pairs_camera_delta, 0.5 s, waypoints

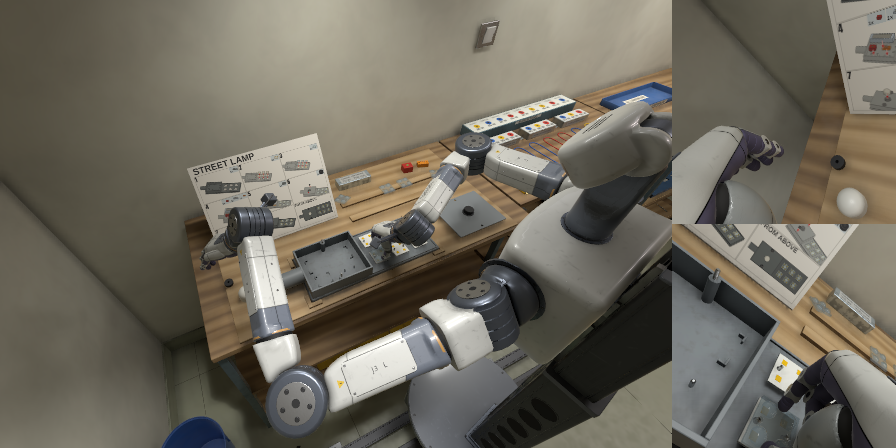R 136 83 1012, -1 70 72, -44 -65 63, 18, tips 16 24 124, 15 70 125, 6 45 63, -10 43 57, -22 41 52. L -252 100 818, 3 69 73, 94 23 -26, 96, tips 15 12 123, 21 -106 124, 4 -106 125, -13 -107 122, -28 -104 102. Base. Camera 854, -4 -69 -72

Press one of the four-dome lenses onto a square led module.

R: position x=+0 y=+6 z=+6 rotation rx=+0.1 ry=-0.1 rz=+0.1 grip=-15 thumb thumb_x=+1 thumb_y=+15 thumb_z=-4 index index_x=+2 index_y=-15 index_z=-4 middle middle_x=+0 middle_y=+0 middle_z=+1 ring ring_x=+0 ring_y=-1 ring_z=+0 little little_x=+0 little_y=+0 little_z=+0 | L: position x=+0 y=+0 z=+0 | base forward=+0 left=+0 turn_left=+0.0
